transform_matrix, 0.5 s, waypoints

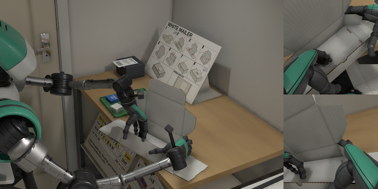R 642 -183 862, -21 83 -51, 97 23 -4, 96, tips 15 -37 106, 21 129 107, 4 131 108, -12 131 104, -31 125 83. L 547 -88 864, -39 -35 -85, -88 -12 46, 69, tips 15 -5 125, 21 -88 126, 4 -89 126, -15 -99 120, -28 -91 109. Base. Camera -13 -1390 1834, 36 80 -48, 92 -40 2
right matrix: -0.086 0.974 -0.211 0.642 0.506 0.225 0.833 -0.183 0.858 -0.035 -0.512 0.862; gripper: 0.096; thumb: 0.015 -0.037 0.106; index: 0.021 0.129 0.107; middle: 0.004 0.131 0.108; ring: -0.012 0.131 0.104; little: -0.031 0.125 0.083
left matrix: 0.264 -0.882 -0.390 0.547 -0.928 -0.122 -0.353 -0.088 0.264 0.455 -0.850 0.864; gripper: 0.069; thumb: 0.015 -0.005 0.125; index: 0.021 -0.088 0.126; middle: 0.004 -0.089 0.126; ring: -0.015 -0.099 0.120; little: -0.028 -0.091 0.109
base: 0.000 0.000 0.000

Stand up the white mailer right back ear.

right matrix: 0.028 0.961 -0.276 0.644 0.529 0.220 0.820 -0.181 0.848 -0.169 -0.502 0.870; thumb: 0.014 -0.036 0.106; index: 0.022 0.129 0.107
left matrix: 0.267 -0.875 -0.404 0.545 -0.927 -0.119 -0.356 -0.089 0.263 0.469 -0.843 0.850; gripper: 0.068; ring: -0.013 -0.089 0.122
base: 0.000 0.000 -0.001
